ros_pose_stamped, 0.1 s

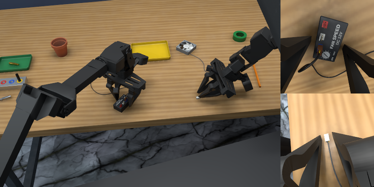R 398 -185 821, 13 64 -76, 98 -19 1, 19. L 456 71 815, -6 7 -100, 78 62 0, 54. Camera -244 165 1567, 68 -15 -72, -27 -96 -5
right_pose: {position: {x: 0.3984, y: -0.1855, z: 0.8208}, orientation: {x: -0.721, y: -0.599, z: -0.273, w: 0.218}}
right_gripper: {position: 0.0189}
left_pose: {position: {x: 0.4562, y: 0.0709, z: 0.8154}, orientation: {x: -0.433, y: -0.900, z: -0.018, w: 0.041}}
left_gripper: {position: 0.0540}

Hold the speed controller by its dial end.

right_pose: {position: {x: 0.3977, y: -0.1863, z: 0.8199}, orientation: {x: -0.723, y: -0.598, z: -0.269, w: 0.217}}
left_pose: {position: {x: 0.4561, y: 0.0710, z: 0.8139}, orientation: {x: -0.433, y: -0.900, z: -0.018, w: 0.041}}
